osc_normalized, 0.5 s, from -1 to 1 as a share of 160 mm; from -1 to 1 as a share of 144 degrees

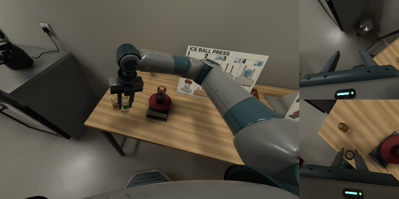R 467 73 122, 2 21 -98, 20 -96 -20, 39. L 430 507 210, 28 21 -94, 60 -80 0, 77. Base. Head -7 50. Camera 131 -7 561, 63 -8 -77, -13 -99 0

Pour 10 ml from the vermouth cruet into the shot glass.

[0.094, -0.396, 0.099, 0.011, 0.114, -0.187, 0.55, 0.000, 0.000, 0.000, 0.000, 0.000, 0.000, -0.20, 0.000, 0.000, 0.000, 0.000, 0.000]
